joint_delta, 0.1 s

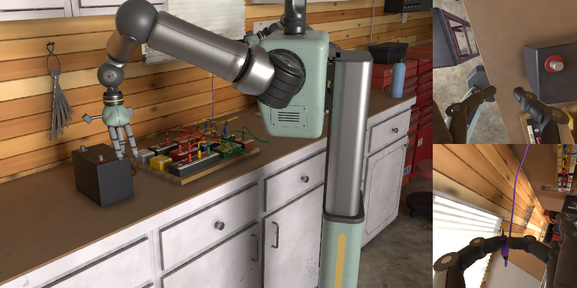R joints 114 115 -82 83 -69 37 -62, 407 -685 392, 87 32 -37, -46 80 -39, 6, tips 0 -14 129, 23 81 144, 0 10 129, -23 78 145. L joints 119 21 -124 94 -69 26 -69, 557 147 201, -3 4 -100, 67 -74 -5, 25, tips 0 22 145, 23 -103 129, 0 -21 147, -23 -102 129. Torso joints 834. Base. Camera -59 1265 658, 25 -91 -33, -97 -26 -2

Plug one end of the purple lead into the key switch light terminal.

R459578576595501503564494t500507496i500497501m500488493r500500500 L501499500499499501500499t500500500i500500500m500500500r500500500 T499 B500500500
